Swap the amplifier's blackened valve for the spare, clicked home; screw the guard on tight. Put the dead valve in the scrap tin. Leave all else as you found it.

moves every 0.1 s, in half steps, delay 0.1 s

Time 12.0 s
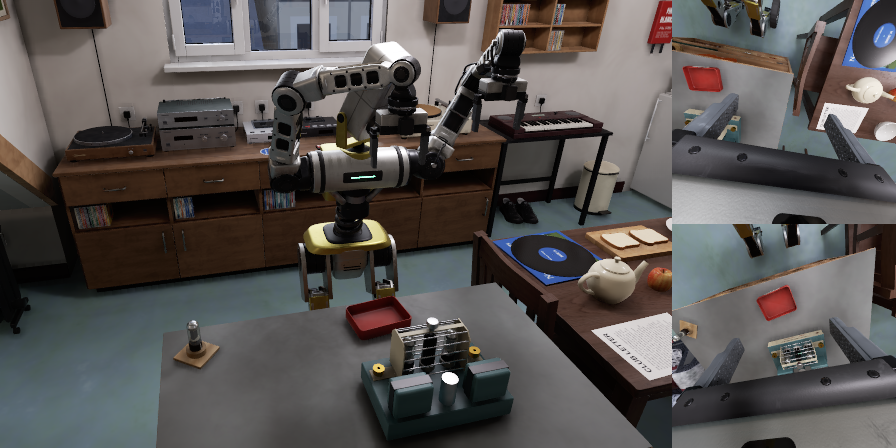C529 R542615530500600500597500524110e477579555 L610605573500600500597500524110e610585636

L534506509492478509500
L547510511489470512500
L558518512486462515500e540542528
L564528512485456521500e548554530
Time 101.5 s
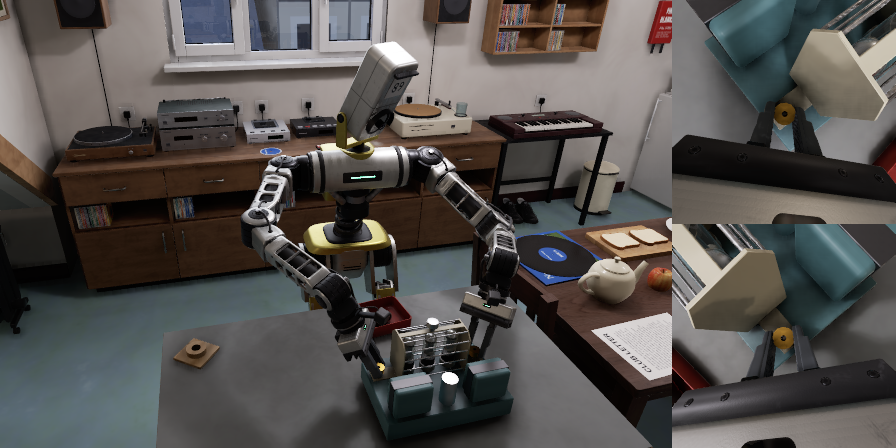C529 R532705451548587486471500404023e459651512 L586705467470587460420500560023e617672558

R498500499500574500500 L501500502500574500500
R498500499500558500500e498466501 L501500502500558500500
R498500499500528500500 L502500501500528500500
R500500500500490500510 L502500499500490500510
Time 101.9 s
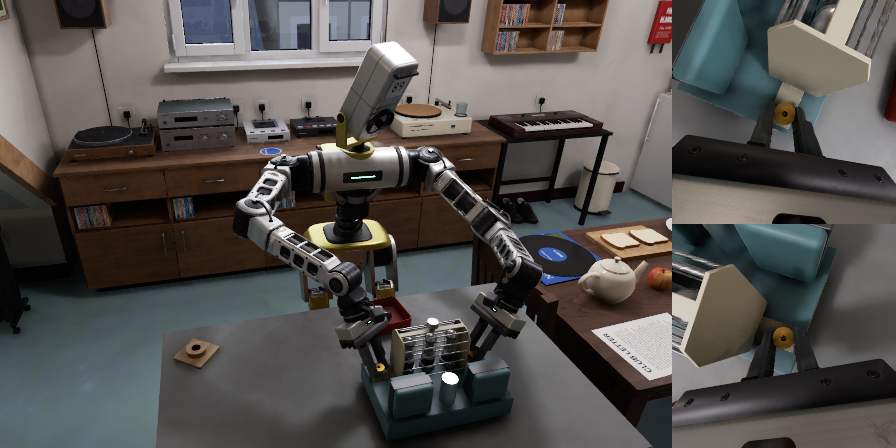C529 R532705451537587466432500427023e455644513 L586705467455587478455500589023e611666552

R500500500500454500500 L503500497499452498509
R501500502500432500500 L502502499500430500500
R501500502500428500500 L500500500501428502500
R502500501500432500500 L499500498500434500500
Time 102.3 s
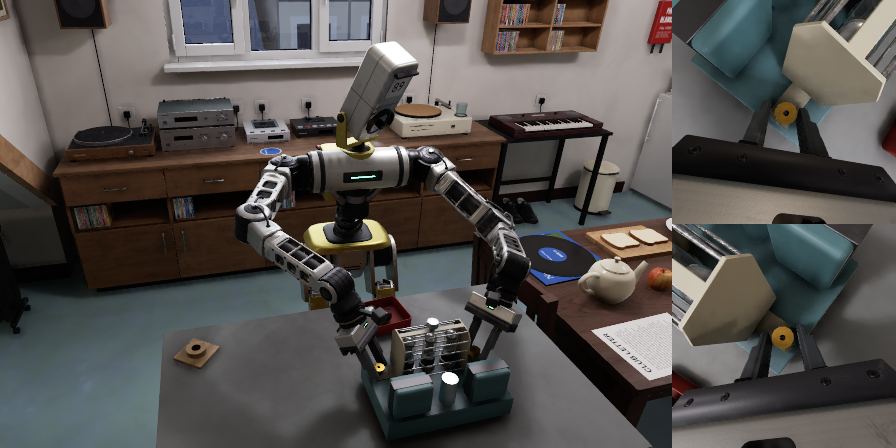C529 R532705451546587481461500408033e455648513 L587705467467587463426500567033e616670556

R502500501500436500500 L501500498500438500500
R501500502498438501500 L502500499498440501500e497518505
R501500502498456501500 L500500500498458501500
R501500502500482500467 L498500501501482502468
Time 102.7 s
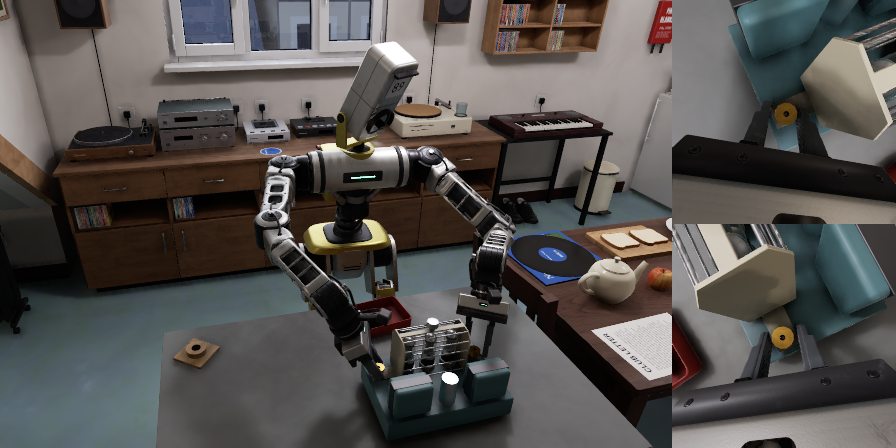C529 R532705451550587503507500400033e467652512 L587705467487586452404501528032e618673559

R499500498500516500500 L500500500502514501500e506488498
R499500496498544501500 L500500500502542499500
R498500499500558500500 L500500500500558500500
R498500499500562500500 L500500500500562500500
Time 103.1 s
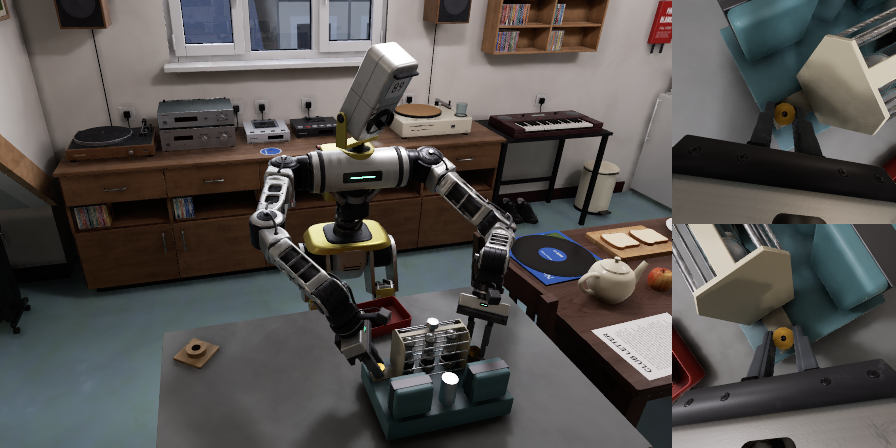C529 R532705451550587495490500401023e464652512 L586705467478587455410500543023e619672559

R498500499500568500500 L501500502502566499500
R497500497500572500500 L501500502502572499500
R498500499500572500500 L501500502500574500500
R498500499500548500500e506468498 L501500502500548500500
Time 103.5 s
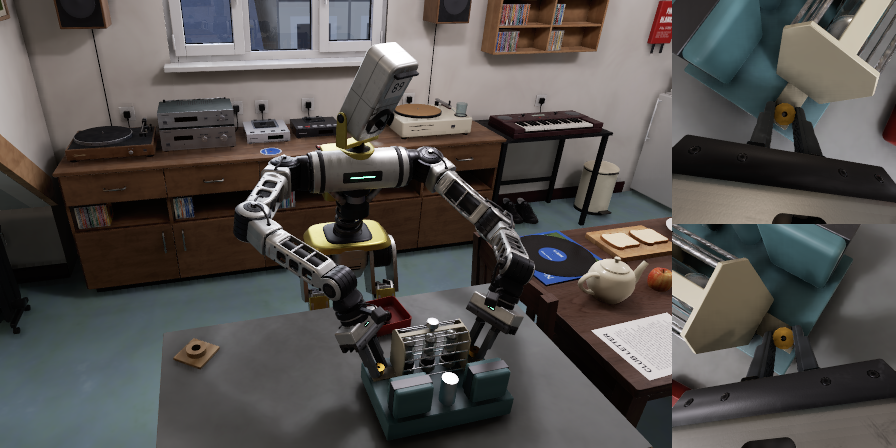C529 R532705451541586471442500419023e455647513 L586705467459587472443500582023e615668555

R498500501500514500510 L502500501500514500510
R500500500500474500500 L502500499500474500509
R501500502500442500500 L503500497499440498500
R501500502500426500500 L501500498500426500500e532536537
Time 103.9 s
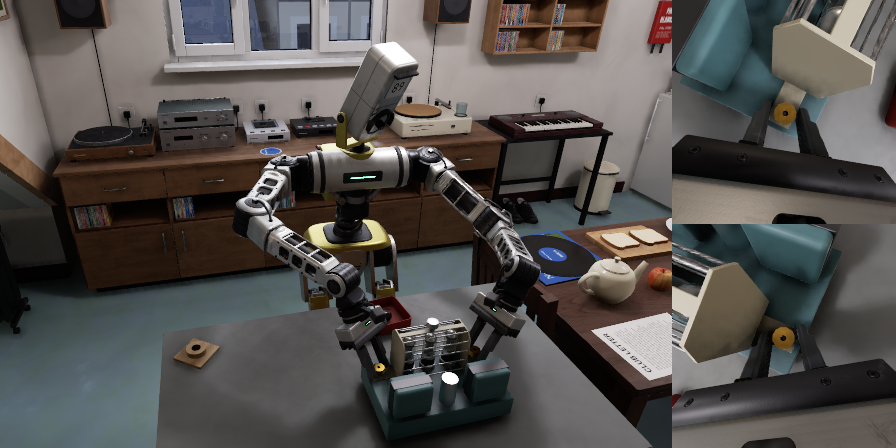C529 R532705451541587471442500418033e455644513 L586705467459587471443500582033e613666553

R502500501500428500500 L499500498501430502500e510542526
R502500501500434500500e544534500 L499500498501436502500
R501500502498438501500 L502500499500438500500e497522509
R499502502500444500500 L502500501500444500500
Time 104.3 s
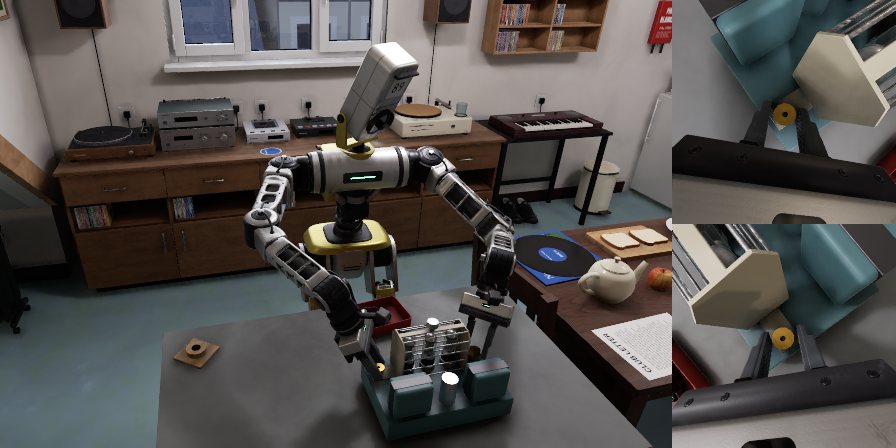C529 R532705451550587495490500400033e461651512 L587705466479587455410500543032e617673559

R501500502500466500500 L500500500500466500500
R500502500498496501467 L500502500500494500468
R499500496499528502500 L498500501500528500500e515478500
R499500496501550502500 L500500500500550500500e520466498
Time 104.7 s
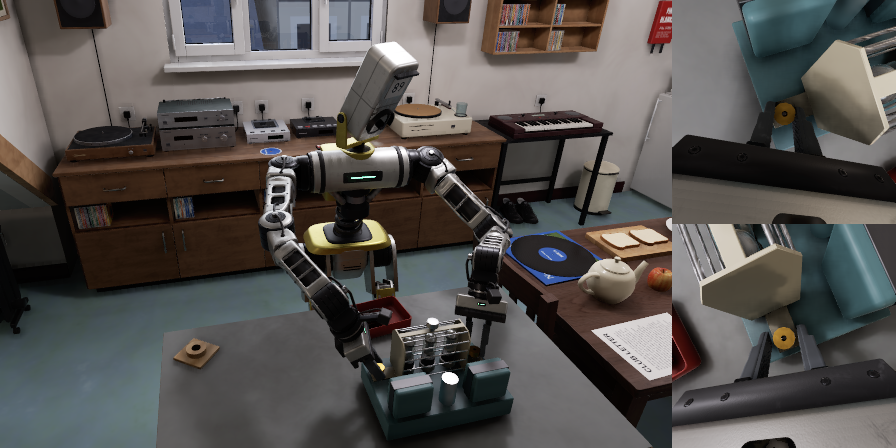C529 R532705451550587503506500400033e470653512 L586705467486587452404500528023e616675559

R499498498500560500500 L500500500500560500500
R499500498499564498500 L500500500500564500500
R499500498499570498500 L500500500500570500500
R499500498500574500500 L500500500500576500500
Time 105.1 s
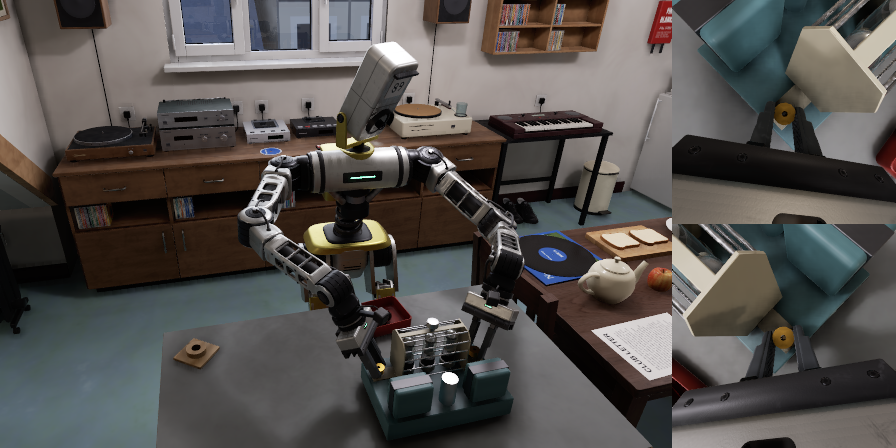C529 R532705451546587480461500408024e457650512 L586705467466587463426500568023e618670558

R499500498500564500500 L501500502500564500500
R499500498501536498500 L501500502500534500500
R500500500502498499510 L502500499500498500510
R500500500500460500508 L501500498500460500509
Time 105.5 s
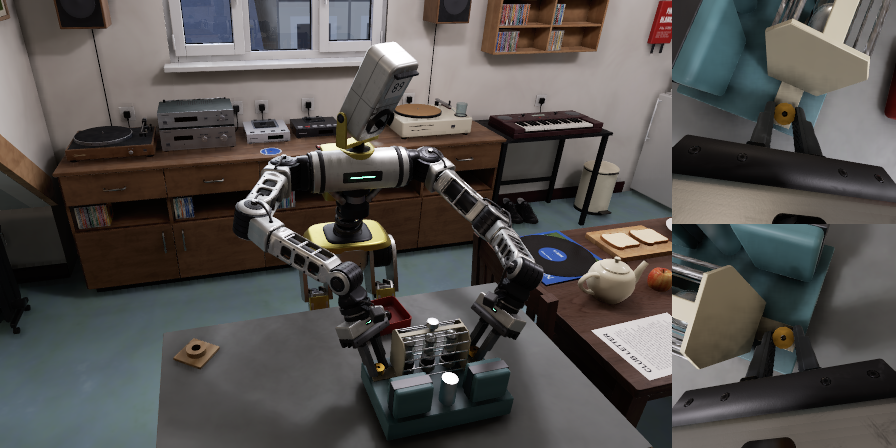C529 R532705451536587466432500427024e455645513 L586705467455587477455500589024e612665551

R500500500500434500500 L501500498499434498500
R501502502500426500500 L500502500500428500500e529532533
R503500503500430500500 L500500500501432502500e509536522
R502500501500436500500 L501500498501436502500
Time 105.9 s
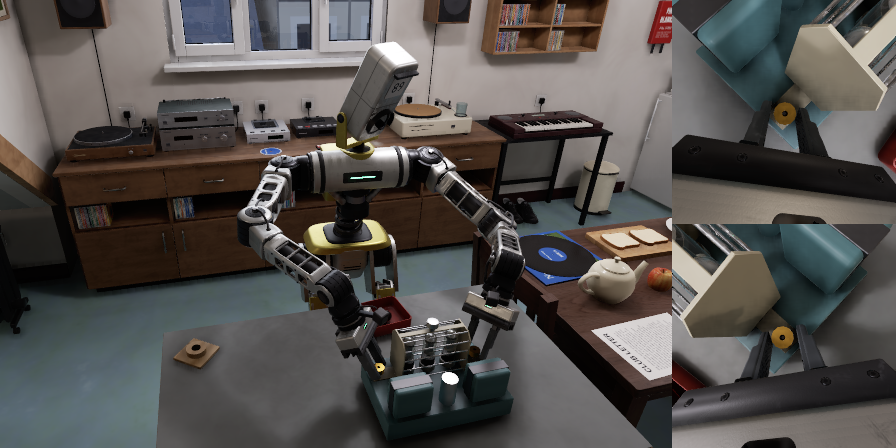C529 R532705451548587486472500404032e457650512 L586705467471587460420500560032e618670557

R501500502500438500500 L501498498500438500500
R499502502500452500500 L502500499500452500500
R501500502
R499500498498508501468 L500500500500508500468
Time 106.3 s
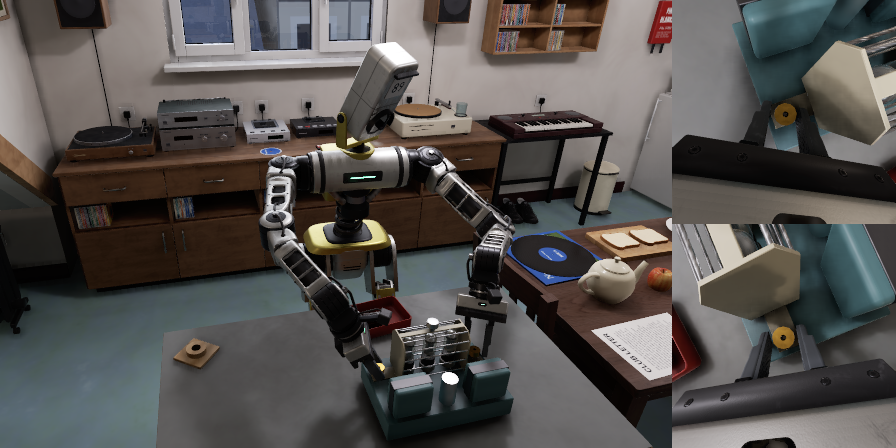C529 R532705451550587505510500401032e470652512 L587705467488587452403500524032e618673559

R499500496498538501500 L498500501500538500500
R497500497500556500500 L500500500500554500500
R497500497500562500500 L500500500500560500500e502478491
R497500497500566500500 L501500502500566500500
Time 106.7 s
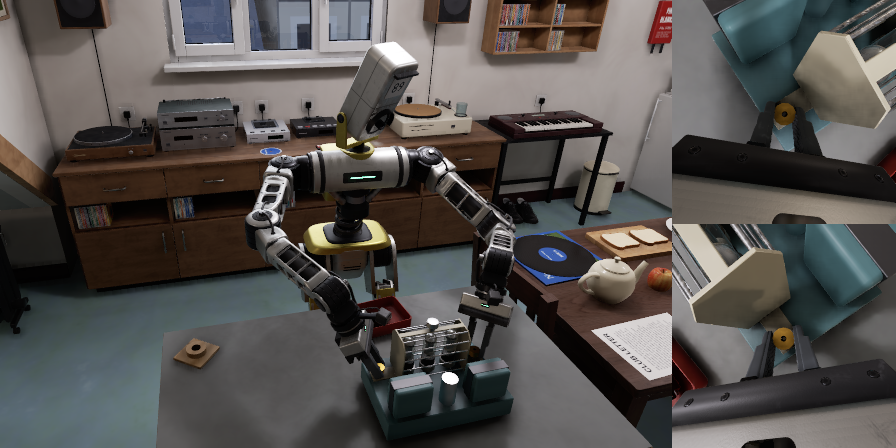C529 R532705451549587491481500402024e462652512 L586705467475587457414500551023e618672559

R497500497500574500500 L501500502500574500500
R496500499500576500500 L501500502500576500500
R496500499500554500500 L501500502500554500500
R498500501500522500510 L502500501500520500510
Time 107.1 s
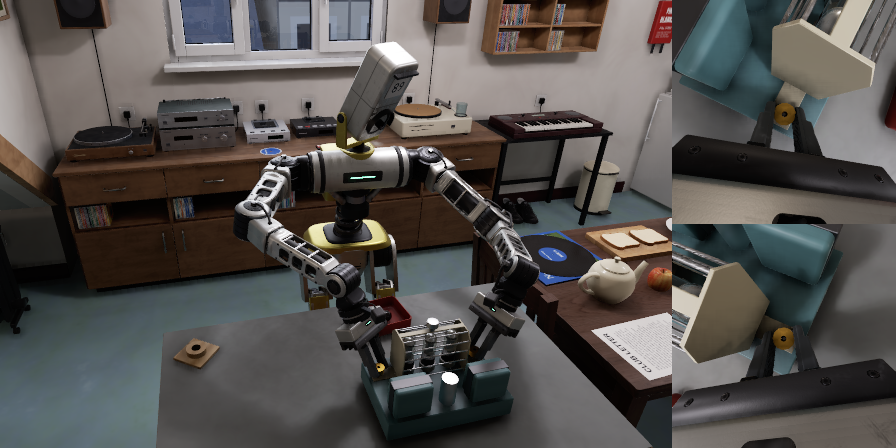C529 R532705451538587467434500425024e455646513 L586705467456587476452500588023e614666553

R500500500500482500509 L502500499500482500500
R501500502500446500500 L503500497500446500500
R501500502500428500500 L501500498500428500500
R501500502500428500500 L500500500500428500500e517538528
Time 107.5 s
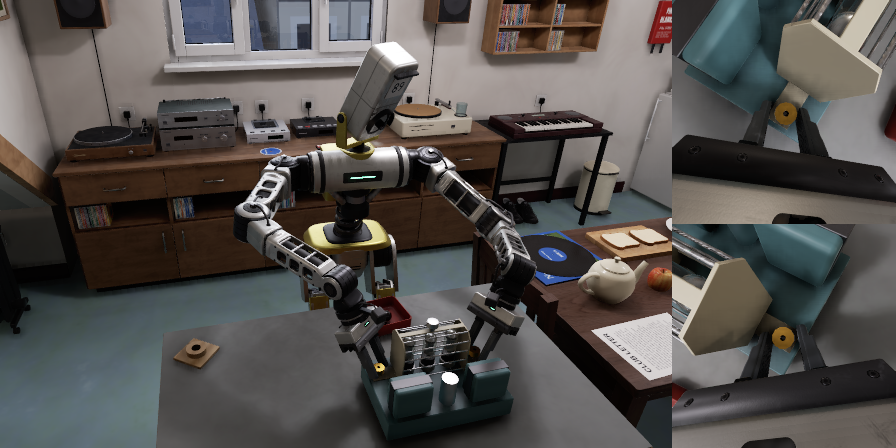C529 R532705451543587475451500413033e455647513 L586705467463587467434500575033e615667555

R503500503500432500500 L500500500500434500500e499540519
R502502501500436500500 L501500498500438500500
R501500502500442500500 L504500499500442500500
R501500502500462500500 L502500499501462502500
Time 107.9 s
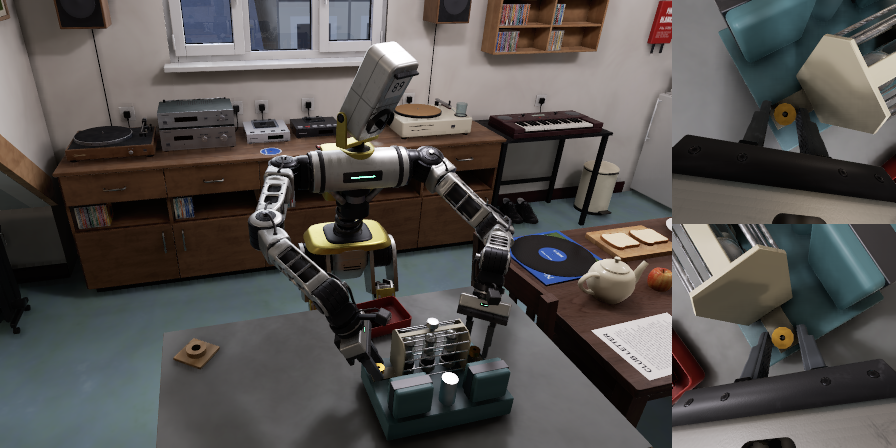C529 R532705451550587500499500400033e464652512 L587705467483587453406501535033e617674559

R500500500498488501467 L500500500501488502467
R499500498498520501500 L498500501500520500500
R497500497500548500500 L502500499500546500500
R497500497500560500500 L500500500500558500500
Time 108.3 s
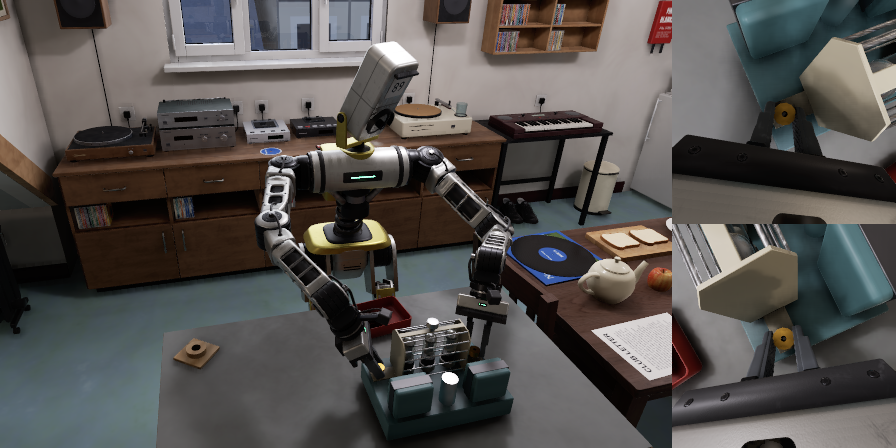C529 R532705451550586500499500400023e468652512 L586705467482587453406500535023e617674559

R497500497500562500500 L500500500499562498500
R497500497500568500500 L500500500500570500500e489470478
R498500499500576500500 L501500502500574500500
R496500499500570500500 L501500502499568498500
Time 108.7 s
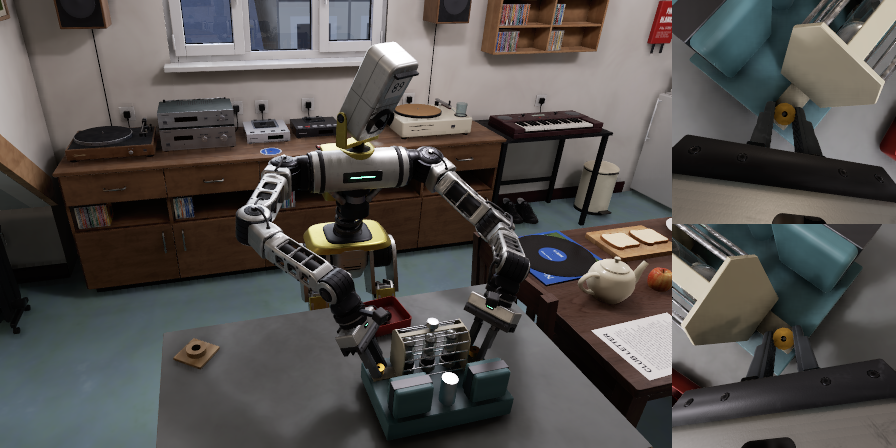C529 R532705451544586476451500413023e456649513 L586705467462587468435500576023e616670556

R496500499500542500500 L501500502500542500500
hold
R498500501
hold
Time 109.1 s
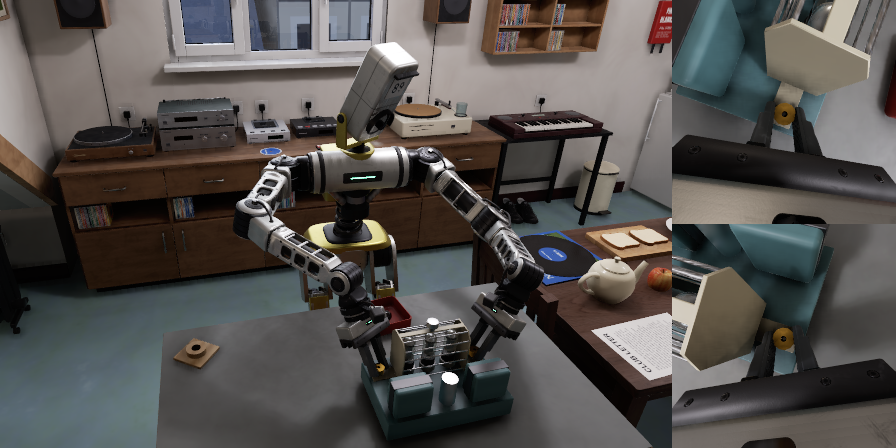C529 R532705451536586465431500428023e455645513 L586705467455587478456500590023e611665551

R498500501500492500510 L502500499499492498510
R499500502501464502509 L502500499499464498509
R499500502501438502500 L501500498500436500500
R501500502500426500500 L499500498501426502500e527536536
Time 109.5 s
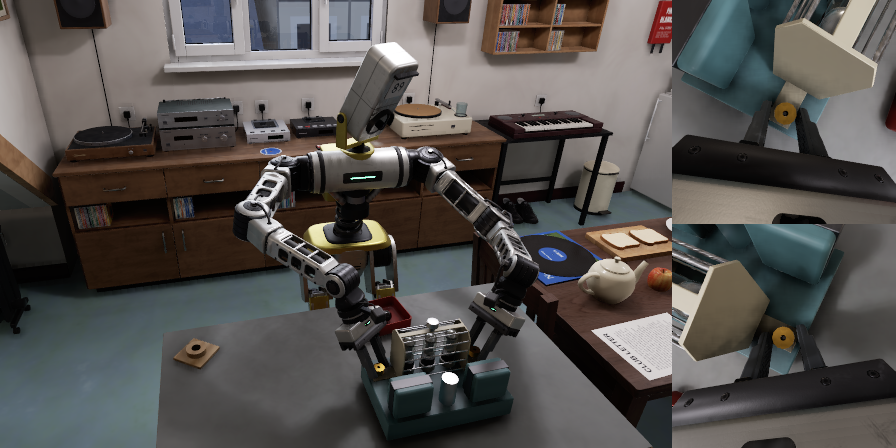C529 R532705451541587472445500417032e455646513 L586705467461587470440501580032e614667553

R502500501499430498500 L499500498500432500500e507540525
R502500501500436500500 L501500498500436500500
R501502502500438500500 L502500499500438500500
R501500502500448500500 L502500501498448501500
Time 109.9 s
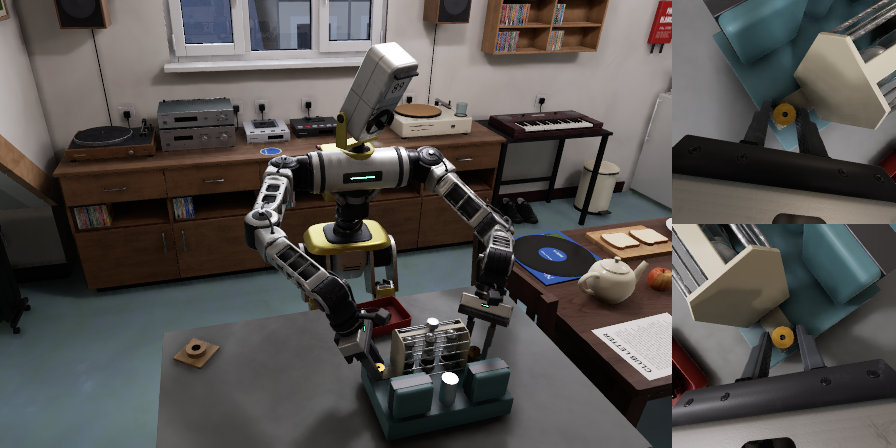C529 R532705451550587496492500400032e461652512 L586705466480587454409501541032e617674559

R501502502498472501500 L502500499498472501500
R500500500498500501468 L500500500501502502468
R499500496498532501500 L498500501502534499500e510480499
R498500499500554500500 L500500500502552499500
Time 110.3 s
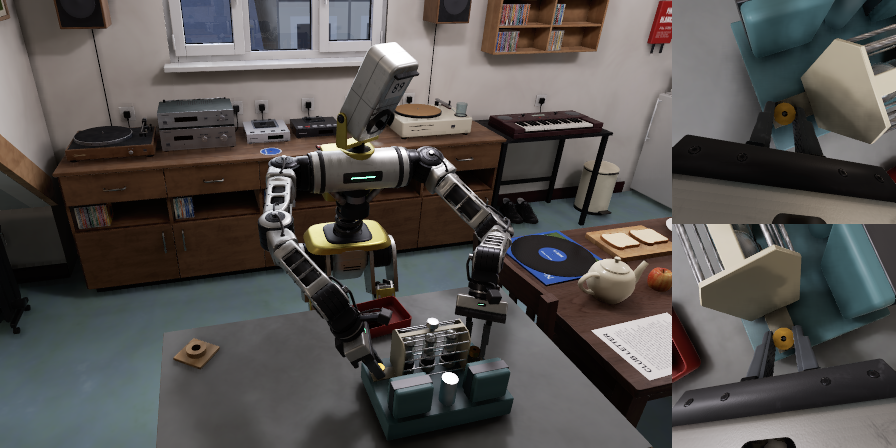C529 R532705451550587503505500400023e469652512 L586705467485587452405500530024e617675559

R497500497500560500500 L500500500500560500500e503476491
R497500497500564500500 L500500500500566500500
R497500497500572500500 L500500500502572499500
R498500499500576500500 L501500502500574500500
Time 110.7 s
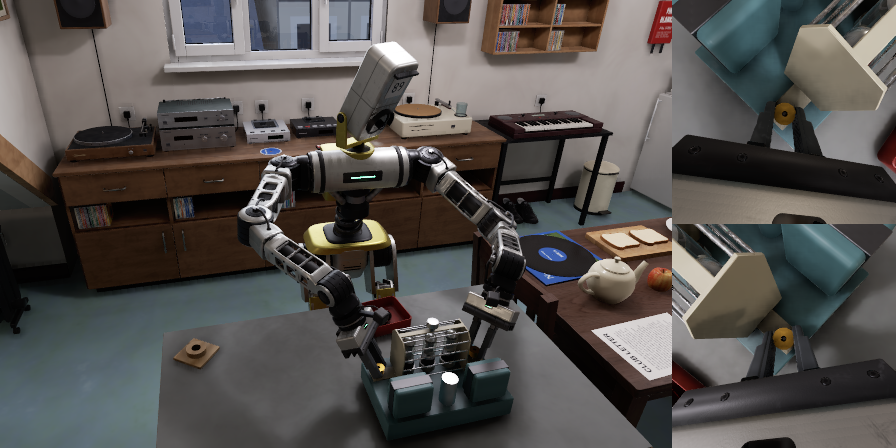C529 R532705451546587479459500409023e457650512 L586705467465587464429500570023e618670557

R496500499500560500500 L501500502500558500500
R498500501500528500500 L500500500500530500500
R498500501500490500510 L502500499500492500510
R499500502500454500509 L501500498500452500500
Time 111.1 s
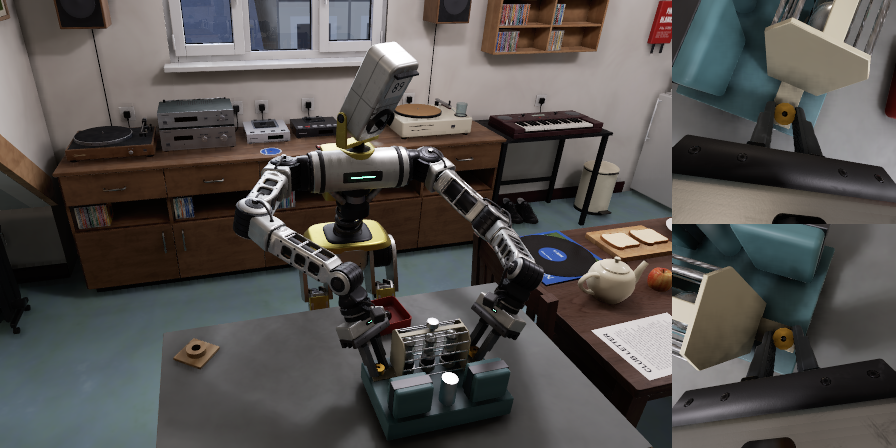C529 R532705451537586466432500427023e455644512 L586705467455587477455500589023e612665551

R499500502500430500500 L503500497500430500500
R500500500500426500500 L501500498500426500500e524532533
R502502501500432500500 L503500497500432500500e506536521
R502500501500438500500 L504500499500438500500
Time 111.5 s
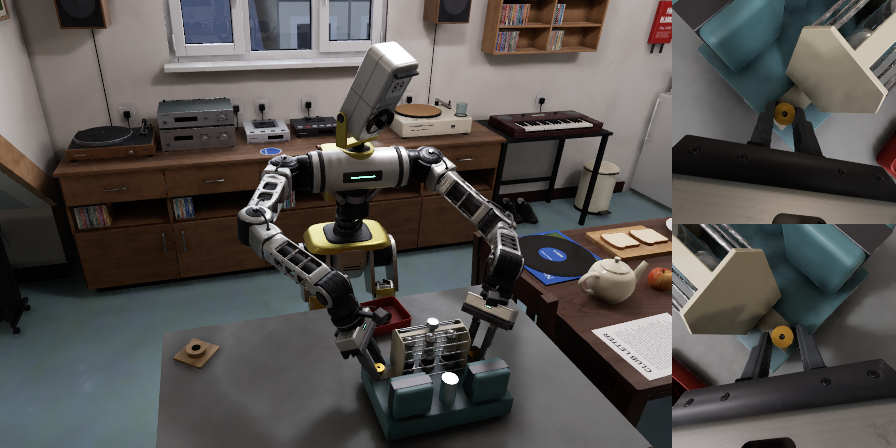C529 R532705451548587487474500403032e457650512 L586705467472587459418500557031e618670558

R501500502500440500500 L500500500500440500500
R501500502500456500500 L500500500500458500500
R501502502498482501468 L498502501500482500467
R499500498498514501500 L498500501500514500500
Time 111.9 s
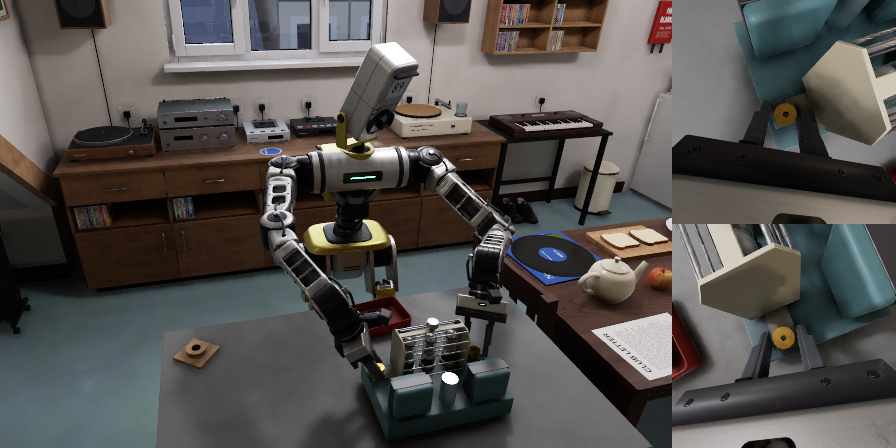C529 R532705451550586506510501401032e471652512 L587705466488587451403500524033e618674559

R497500497501544502500 L500500500500542500500
R497500497500558500500 L500500500500558500500
R497500497500562500500 L501500502500562500500e501476489
R497500497500568500500 L501500502500568500500
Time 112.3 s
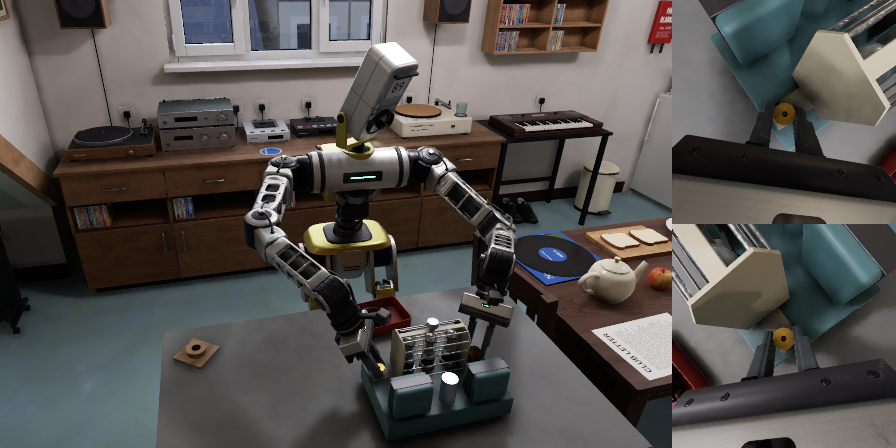C529 R532705451549587490479500402023e461651512 L586705467473587458416500554025e618672559

R497500497500574500500 L501500502502572499500
R496500499500574500500e494454500 L501500502502572499500
R496500499500548500500 L501500502500548500500
R498500501500514500510 L502500501500514500510
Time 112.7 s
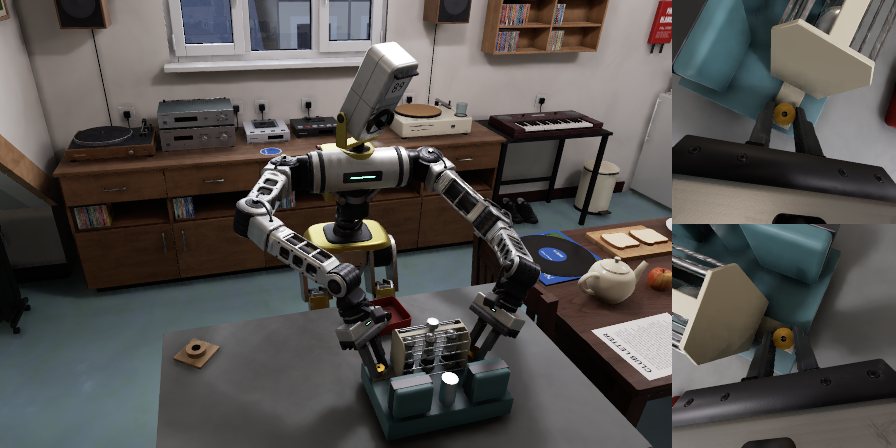C529 R532705451537587466433500426023e455644512 L586705467456587477453500588025e613666553

R498500501500474500509 L502500499500474500508
R501500502500440500500 L503500497499440498500
R501500502500426500500 L502500499500426500500e534532536
R503500503500430500500 L499500498500430500500e513538530
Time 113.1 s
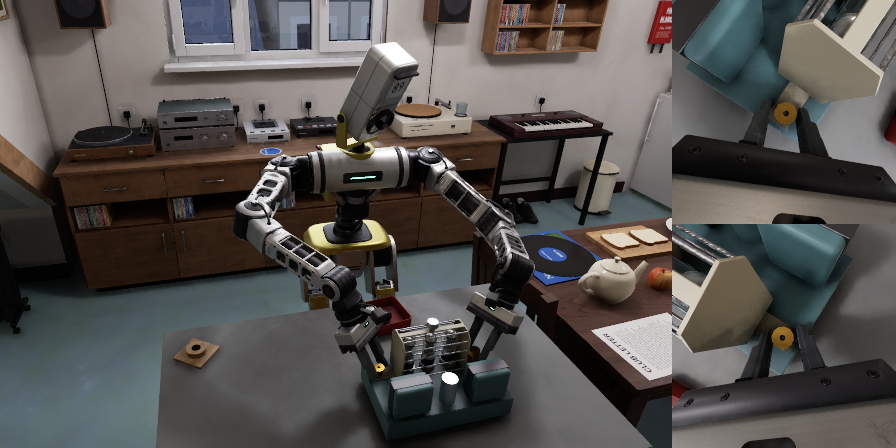C529 R532705451544587477454500411032e455646513 L586705467464587466432501573033e616668555

R502500501500434500500 L501500498500436500500
R501500502500438500500e562528498 L502500499500438500500e498522509
R501500502498444501500 L502500499498444501500
R501502502498466501500 L500500500499468502500
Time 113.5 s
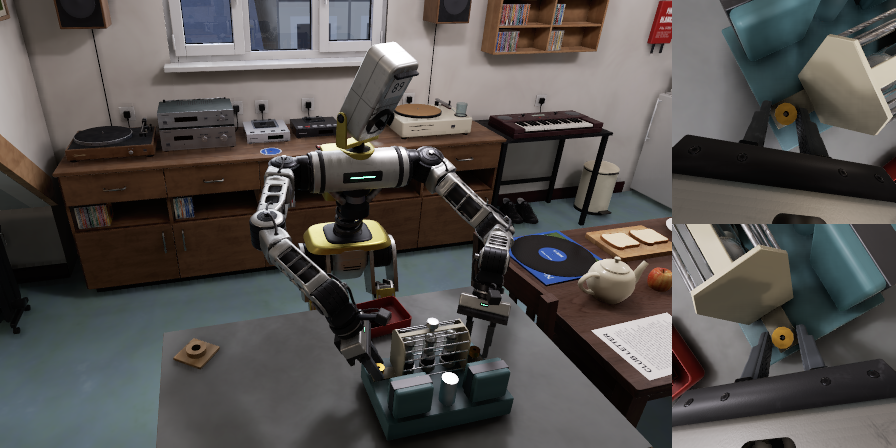C529 R532705451550587501501501400032e464652512 L587705467484587453406501533033e617674559

R500500500500494500468 L500500500501494502467
R499500498500528500500 L500500500502526499500e506486498
R498500499500552500500 L500500500502550499500
R498500499500560500500 L500500500500560500500
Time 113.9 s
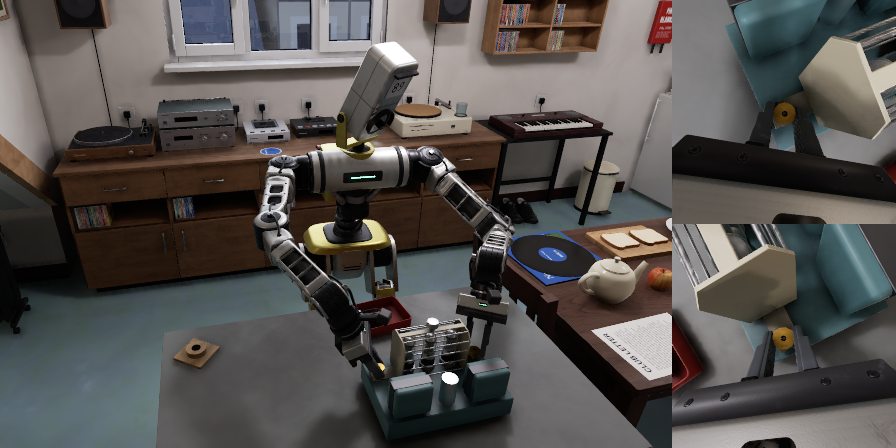C529 R532705451550586498496500400023e467653512 L586705467482587454407500537025e618674559

R497500497500564500500 L500502500500564500500
R497500497500570500500 L500502500500570500500
R497500497501574502500 L500502500500576500500
R498500499500564500500 L501500502500566500500
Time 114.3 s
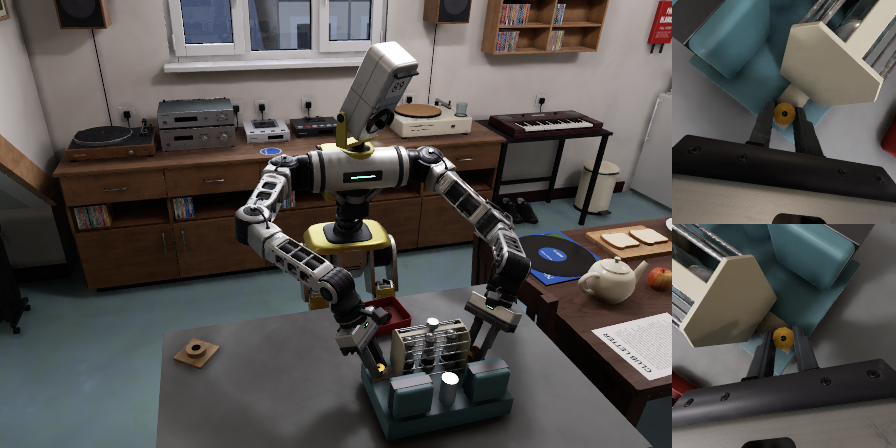C529 R532705451543587475449500414023e455649513 L586705467461587468436500577025e616670556

R498500499500536500500 L500500500500536500500
R498500501500498500510 L502502499499498498510
R500500500500460500500 L501502498499458498508
R501500502500434500500 L501500498500434500500
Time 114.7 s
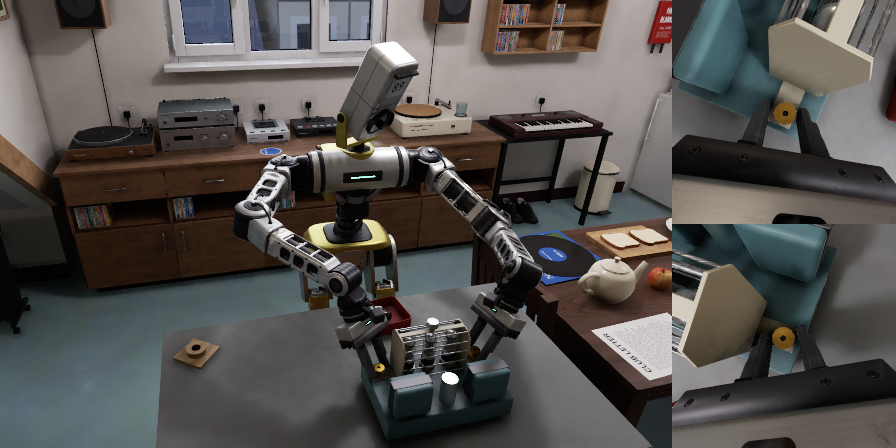C529 R532705451539587468436500423033e455646513 L586705467458587474449501586035e612666552

R501500504500426500500 L500500500501428502500e526534532
R501500504500430500500 L500500500501432502500e507538523
R502500501498436501500 L501500498500436500500
R502500499498438501500 L501500498500438500500
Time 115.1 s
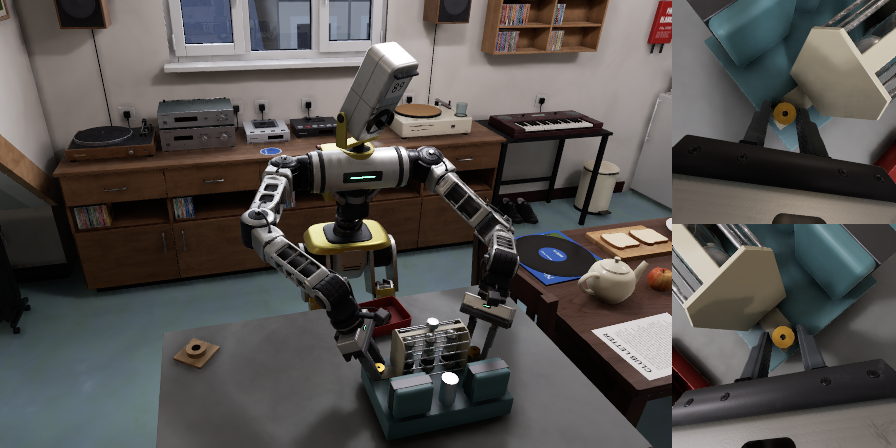C529 R532705451549587492483500401033e459651512 L586705467476587457413500549033e617673558

R501502502500452500500 L502500499500452500500
R501502502500478500500 L502500499500478500500
R498500499498508501467 L498500501500508500467
R499500496498538501500 L496500501500538500500e517476501
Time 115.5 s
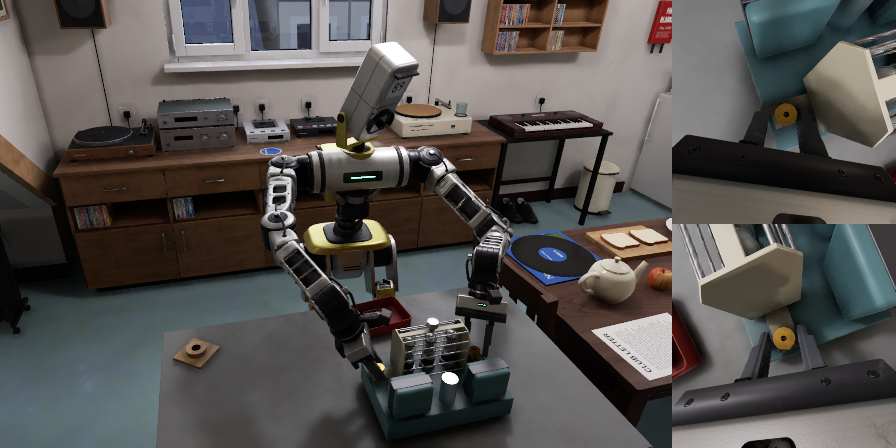C529 R532705452550587505510500400030e471653512 L587705466488587452403501525033e617675559

R497500497500556500500 L498500501501556502500
R497500497500562500500 L501500502500560500500
R497500497500566500500 L501500502500566500500e492476481
R497500497500572500500 L501500502502574499500
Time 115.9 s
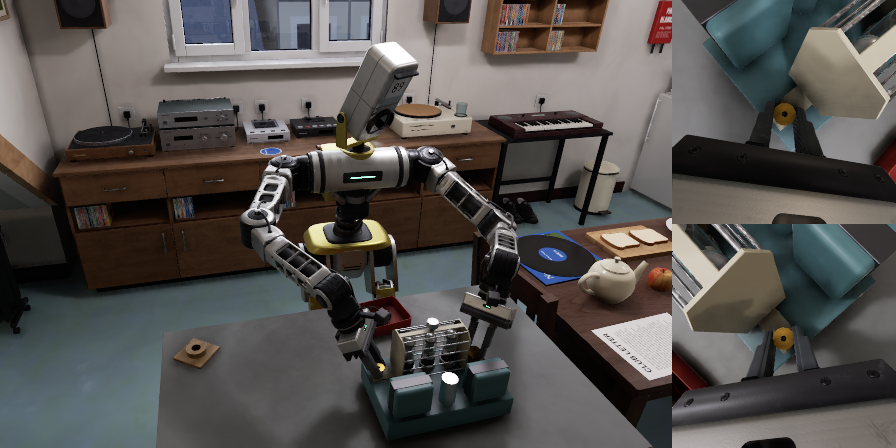C529 R532705451548587485469500405023e458651512 L586705467470587460421500561025e618671558

R498500499500576500500 L501500502500576500500
R498500499500554500500 L501500502500554500500
R498500501500522500510 L502500501500522500510
R498500501500482500500 L502500499500482500508
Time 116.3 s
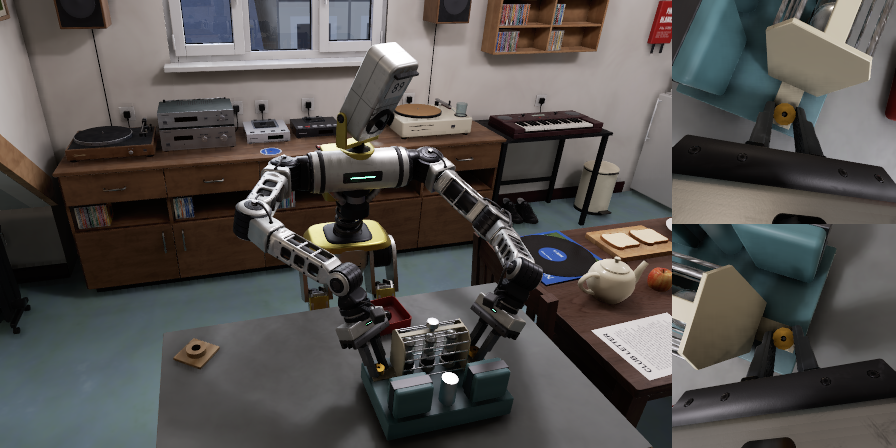C529 R532705451536587465431500428026e455645513 L586705467455587478456500590025e612665551

R501498502500446500500 L503500497500444500500
R501500502500428500500 L502500499500428500500e538530539
R502500501500428500500 L500500500500428500500e517538528
R502500501500432500500 L499500498500434500500
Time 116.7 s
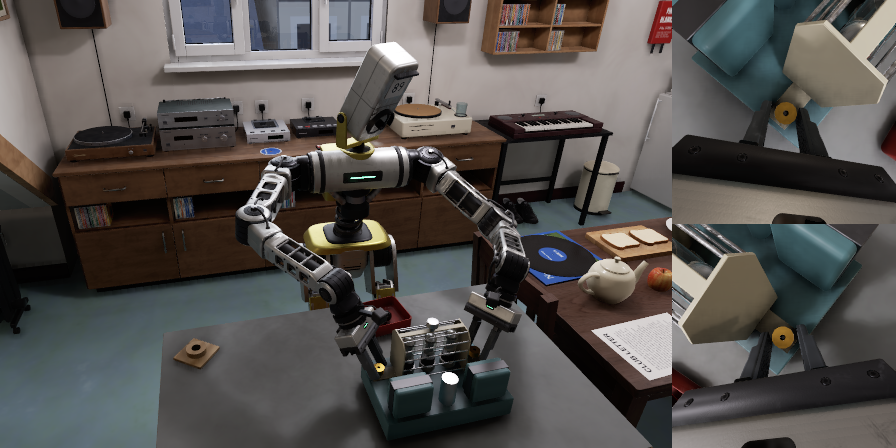C529 R532705451546587482464500407033e455649513 L586705467468587462424501565033e618668557

R501500502500436500500 L501500498500438500500e497524509
R501500502500442500500 L502500499500442500500
R501502504498462501500 L500500500501462502500
R501502502498488501467 L500500500500488500467
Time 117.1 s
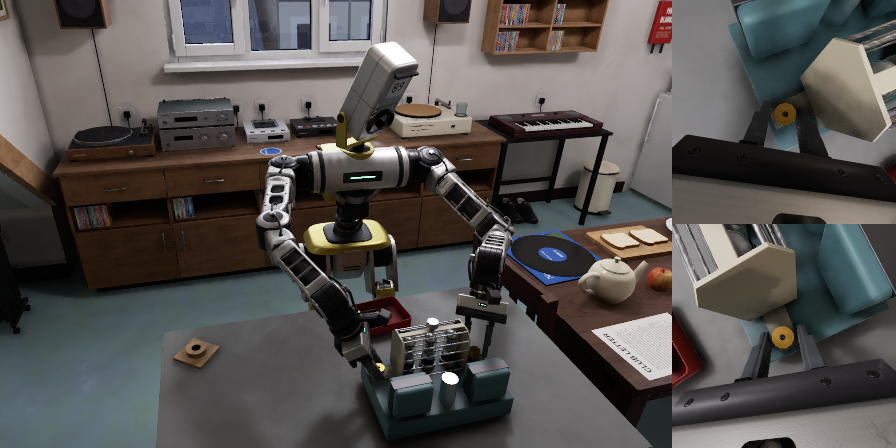C529 R532705451550587504508501400033e468652512 L586705467487587452404501527033e617674559

R499500496500520500500 L500500500500520500500e509488502
R499500496500546500500 L500500500500546500500
R499500498500560500500 L500500500500560500500
R499500498500564500500 L500500500500564500500
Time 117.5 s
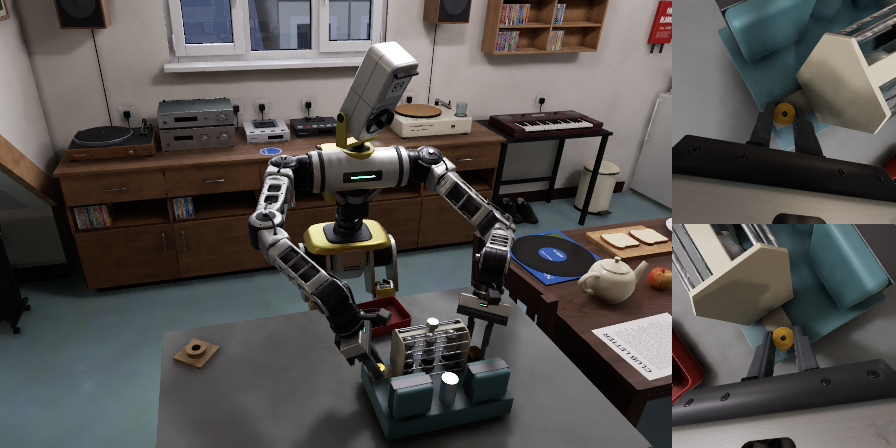C529 R532705451549587494488500401023e464652512 L586705467478587455411500545024e618672559

R499500496500568500500 L500500500500568500500
R499500496500574500500 L500500500500574500500
R498500499500570500500 L501500502500570500500
R498500499499542498500 L501500502500542500500
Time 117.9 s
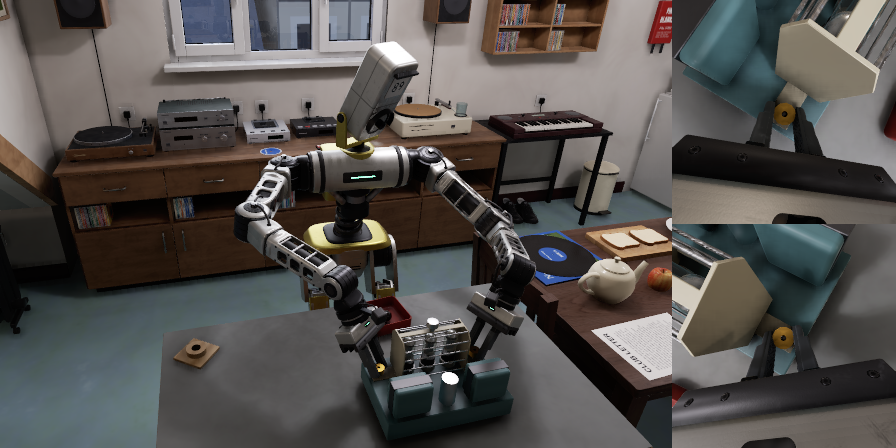C529 R532705451540587470440500420023e455647513 L586705467458587473446500584024e615668554

R500500500500506500510 L502500499500506500510
R500500500500466500509 L502500499502466499508
R502498501500436500500 L503500497500436500500
R501500502500426500500 L500502500500426500500e534532536
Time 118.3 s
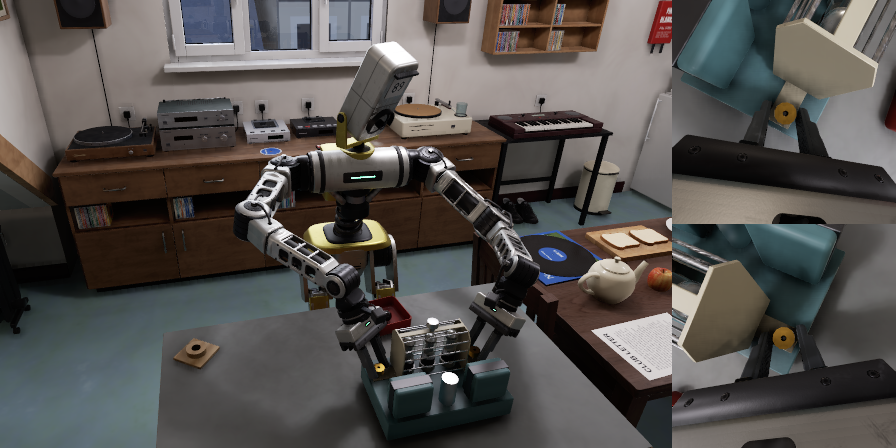C529 R532705451541587472445500417032e455646513 L586705467460587471441500581032e613667553

R502500501500430500500 L500500500500430500500e511538524
R501500502500436500500 L501500498500436500500
R501500502500438500500 L501500498500438500500
R501500502499448498500 L502500499500448500500
